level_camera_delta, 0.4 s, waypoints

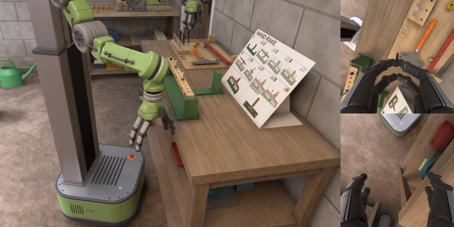R -37 564 738, 0 100 0, 75 0 66, 126, tips 18 -74 147, 18 74 147, -18 74 147, -18 -74 147. L 130 392 1446, 1 100 1, 81 -1 59, 1, tips 18 6 147, 18 -11 148, -18 -7 146, -18 5 146. Base. Camera 1399, 2 54 84, 100 -4 0

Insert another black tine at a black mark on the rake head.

R500500500500500500500 L504501437499512501499t500495498i500508497m500504499r500496499 B500500500
